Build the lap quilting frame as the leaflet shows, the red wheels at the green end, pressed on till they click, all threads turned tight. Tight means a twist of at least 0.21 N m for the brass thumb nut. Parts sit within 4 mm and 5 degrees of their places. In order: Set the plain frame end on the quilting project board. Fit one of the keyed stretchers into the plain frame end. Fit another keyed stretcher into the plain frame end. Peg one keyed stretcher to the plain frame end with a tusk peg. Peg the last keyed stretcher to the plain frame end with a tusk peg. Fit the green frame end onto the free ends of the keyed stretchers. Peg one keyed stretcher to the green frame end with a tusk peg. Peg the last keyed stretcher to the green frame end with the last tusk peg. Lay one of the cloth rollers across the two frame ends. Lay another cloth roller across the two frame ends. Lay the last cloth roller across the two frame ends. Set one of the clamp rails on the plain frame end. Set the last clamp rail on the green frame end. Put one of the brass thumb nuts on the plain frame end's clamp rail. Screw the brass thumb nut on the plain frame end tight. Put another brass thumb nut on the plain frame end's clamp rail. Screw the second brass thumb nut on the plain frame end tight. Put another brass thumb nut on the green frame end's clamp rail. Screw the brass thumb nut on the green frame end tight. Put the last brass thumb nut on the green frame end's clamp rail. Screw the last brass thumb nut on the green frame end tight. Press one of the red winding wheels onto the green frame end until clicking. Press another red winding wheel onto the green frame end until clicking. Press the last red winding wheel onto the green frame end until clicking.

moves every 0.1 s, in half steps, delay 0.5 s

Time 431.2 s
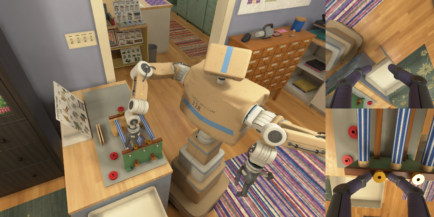C543 R469728414500600500578500563034t500475646i500525646e481636468 L586699341487599489481486403035t500526646i500475647e651627344

R504500509500388500500e512516476
R504502509500388500500e510522476
R503502508499388498500e510518476 L502498506
R503502508499386498500e511516475
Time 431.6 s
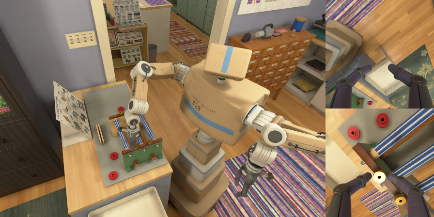C543 R469728414501600501506499600034t500475646i500525646e481637468 L586699341487599489481486403035t500526646i500475647e651627344

R503502508500388500500
R504502509500386500500
R505500506500394500500
R503500508500434500500
